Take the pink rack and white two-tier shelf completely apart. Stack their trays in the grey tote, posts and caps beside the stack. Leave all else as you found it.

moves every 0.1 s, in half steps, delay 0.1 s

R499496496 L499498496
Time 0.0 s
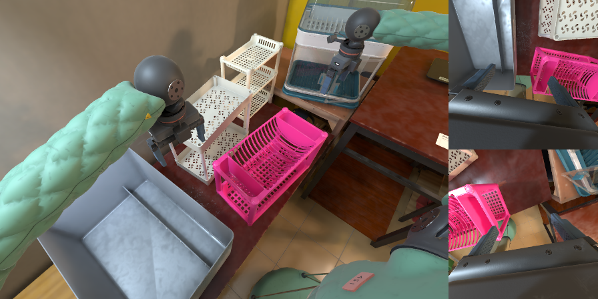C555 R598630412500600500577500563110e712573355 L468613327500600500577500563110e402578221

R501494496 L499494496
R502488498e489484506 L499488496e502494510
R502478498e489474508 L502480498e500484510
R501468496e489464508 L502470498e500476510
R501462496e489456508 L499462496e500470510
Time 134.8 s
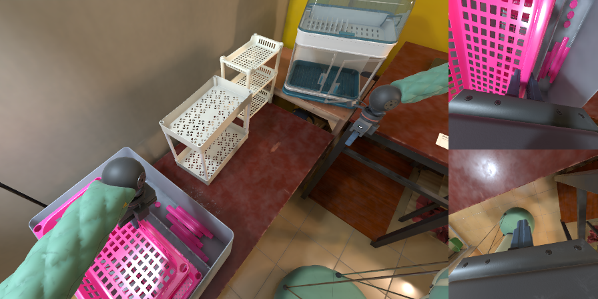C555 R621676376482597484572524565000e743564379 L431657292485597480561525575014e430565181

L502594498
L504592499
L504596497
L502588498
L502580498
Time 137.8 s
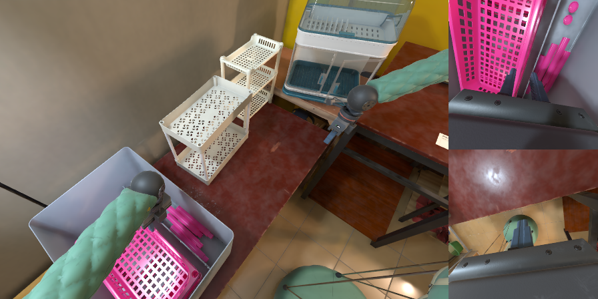C555 R596675379477597490569523569000e722565390 L435678298485597480555525580030e429573194

R392492511512496512500 L523422571506464501500
R392490511514494512500 L523426581506462501500
R391492513514494512500e401512526 L524434587506462501500
R393492513512494512500e402510522 L522446588506464501500
R388492512512494512500e402516518 L523446595506462501500
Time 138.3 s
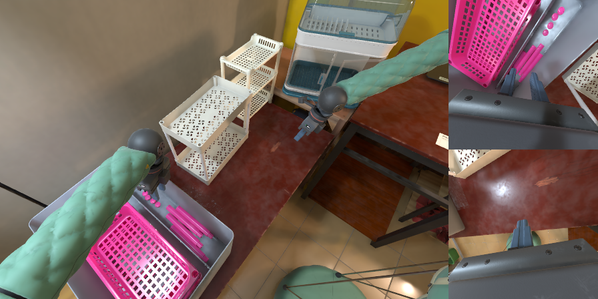C555 R566673383468595499562521575000e698569398 L441658319491598482526520595030e428570207

R395494513512496512500e402522511 L521456596506464501500
R391494513514494512500e404520509 L522456602506464501500
R393498513514494512500e403522505 L522462600506462501500
R391502513512494512500e398530500 L520462602509462503500
R393508515512496512500e402534495 L520464600509464503500
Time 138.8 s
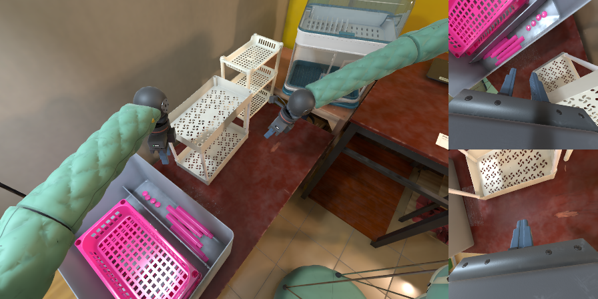C555 R535673386458591508556518581000e673573401 L445646346497599485491515598030e431569230

R397518514512496512500e403538491 L522462602506464501500
R403528515512496510500e404540487 L520464602506462501500
R421532514509496506500 L520466600507464503500
R447534510505498505500 L520464602509464503500
R473524507 L523462604509462503500
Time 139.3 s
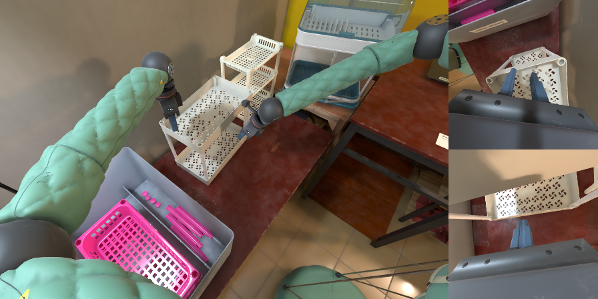C555 R507679390450586514551515585000e650581398 L450638374500599490457509590030e437568253

R494510503 L522466602507464503500
L520472602507464503500
L521478606509462503500
L519492604509466503500
L518510598506474501500
